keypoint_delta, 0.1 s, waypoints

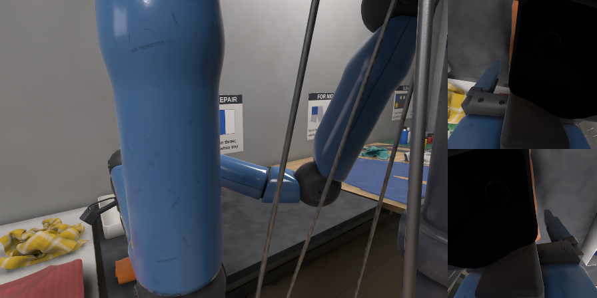R -117 350 560, -1 100 2, -51 -2 86, 88. L -217 350 502, -2 100 2, 51 3 -86, 88. Base. Camera 388, -1 20 98, 100 4 0

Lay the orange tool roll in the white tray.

R499520502502498496502502496 L498520502504497496504503496 B500500500
